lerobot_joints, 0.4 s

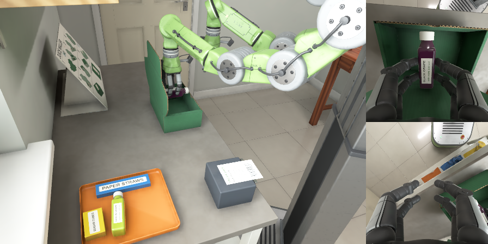R joints 14 -31 84 62 115 154 9, 432 -287 1009, 0 0 -100, -3 100 0, 30, tips 19 -23 147, 18 23 146, -18 23 147, -18 -23 147. L joints -32 33 26 44 131 133 109, 554 -97 972, -2 2 -100, -59 81 2, 29, tips 19 21 147, 18 -24 146, -18 -23 146, -18 22 146. Torso joints 796. Base. Camera 276 806 1506, 19 -78 -59, -96 -26 3
{"right_j1.pos": 14.1, "right_j2.pos": -31.3, "right_j3.pos": 84.4, "right_j4.pos": 62.0, "right_j5.pos": 114.7, "right_j6.pos": 153.9, "right_j7.pos": 8.9, "right_grip.pos": 24, "right_thumb_x.pos": 18.5, "right_thumb_y.pos": -22.9, "right_thumb_z.pos": 146.7, "right_index_x.pos": 18.4, "right_index_y.pos": 22.8, "right_index_z.pos": 146.3, "right_middle_x.pos": -18.4, "right_middle_y.pos": 22.6, "right_middle_z.pos": 146.6, "right_ring_x.pos": -18.4, "right_ring_y.pos": -22.7, "right_ring_z.pos": 146.7, "left_j1.pos": -32.0, "left_j2.pos": 33.3, "left_j3.pos": 26.3, "left_j4.pos": 44.2, "left_j5.pos": 130.9, "left_j6.pos": 132.7, "left_j7.pos": 109.1, "left_grip.pos": 23, "left_thumb_x.pos": 18.5, "left_thumb_y.pos": 21.0, "left_thumb_z.pos": 146.8, "left_index_x.pos": 18.4, "left_index_y.pos": -23.5, "left_index_z.pos": 146.5, "left_middle_x.pos": -18.4, "left_middle_y.pos": -23.0, "left_middle_z.pos": 146.3, "left_ring_x.pos": -18.4, "left_ring_y.pos": 21.7, "left_ring_z.pos": 146.1, "t1.pos": 795.5, "forward.pos": 0.0, "left.pos": 0.0, "turn_left.pos": 0.0}

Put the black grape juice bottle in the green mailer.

{"right_j1.pos": 14.1, "right_j2.pos": -31.5, "right_j3.pos": 84.5, "right_j4.pos": 62.0, "right_j5.pos": 114.7, "right_j6.pos": 154.0, "right_j7.pos": 8.9, "right_grip.pos": 24, "right_thumb_x.pos": 18.7, "right_thumb_y.pos": -22.7, "right_thumb_z.pos": 146.8, "right_index_x.pos": 18.4, "right_index_y.pos": 22.6, "right_index_z.pos": 146.6, "right_middle_x.pos": -18.4, "right_middle_y.pos": 23.0, "right_middle_z.pos": 146.7, "right_ring_x.pos": -18.4, "right_ring_y.pos": -23.1, "right_ring_z.pos": 146.8, "left_j1.pos": -32.6, "left_j2.pos": 43.1, "left_j3.pos": 10.8, "left_j4.pos": 38.7, "left_j5.pos": 142.6, "left_j6.pos": 113.5, "left_j7.pos": 119.8, "left_grip.pos": 11, "left_thumb_x.pos": 18.5, "left_thumb_y.pos": 8.0, "left_thumb_z.pos": 142.2, "left_index_x.pos": 18.4, "left_index_y.pos": -6.0, "left_index_z.pos": 140.8, "left_middle_x.pos": -18.4, "left_middle_y.pos": -6.2, "left_middle_z.pos": 141.2, "left_ring_x.pos": -18.4, "left_ring_y.pos": 5.9, "left_ring_z.pos": 141.0, "t1.pos": 795.6, "forward.pos": 0.0, "left.pos": -0.1, "turn_left.pos": 0.0}
